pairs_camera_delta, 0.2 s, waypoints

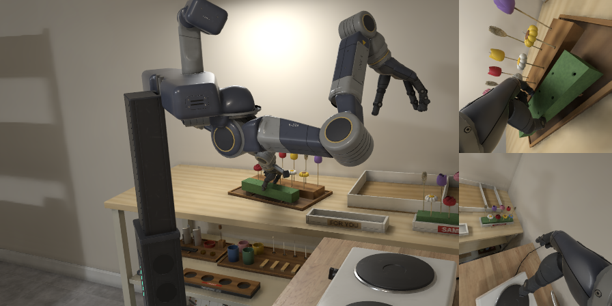R 425 -113 1295, 8 96 26, 97 -13 19, 96, tips 15 -12 123, 21 106 124, 4 106 125, -13 107 122, -28 104 102. L 164 137 2132, -29 77 58, -65 28 -70, 31, tips 16 -17 124, 16 -82 125, 6 -44 68, -9 -40 60, -21 -39 54. Base. Camera 743, -7 -96 -25

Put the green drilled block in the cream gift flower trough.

R: position x=+0 y=+0 z=+0 rotation rx=+0.1 ry=+0.0 rz=+0.0 | L: position x=+3 y=-8 z=-24 rotation rx=+0.4 ry=+5.8 rz=+1.6 grip=-15 thumb thumb_x=+1 thumb_y=-22 thumb_z=-5 index index_x=+2 index_y=+21 index_z=-4 middle middle_x=+0 middle_y=+0 middle_z=-2 ring ring_x=+0 ring_y=+0 ring_z=-2 little little_x=+0 little_y=+0 little_z=-2 | base forward=+0 left=+0 turn_left=+0.0
